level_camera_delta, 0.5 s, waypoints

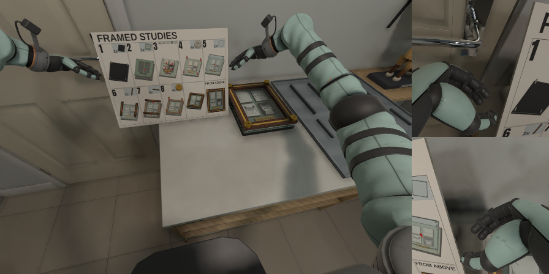R 116 302 558, -77 58 -29, -5 39 92, 28, tips 12 19 105, 20 59 106, 6 60 105. L -347 301 465, 81 58 2, 31 -40 -87, 18, tips 13 -25 103, 19 -55 104, 5 -55 104. Base. Head -12 42. Camera 461, 3 80 60, 100 -4 0

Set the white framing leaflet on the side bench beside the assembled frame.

R456501492500501500501t500500500i500500500m500500500 L544500510500499500510t500506501i500496501m500496501 B500500500
